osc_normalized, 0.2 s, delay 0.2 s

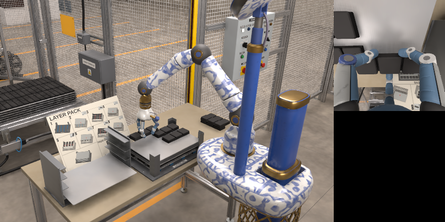R 501 202 920, 0 0 -100, 50 87 0, 58, tips 0 -35 146, 30 13 145, -38 22 147. Base. Camera -697 1166 1773, 66 -62 -43, -68 -74 1

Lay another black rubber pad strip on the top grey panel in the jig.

[0.000, 0.000, 0.000, 0.000, 0.000, 0.000, 0.39, 0.000, 0.000, 0.000, 0.000, 0.000, 0.000, 0.000, 0.000, 0.000, 0.000, 0.000, 0.000]
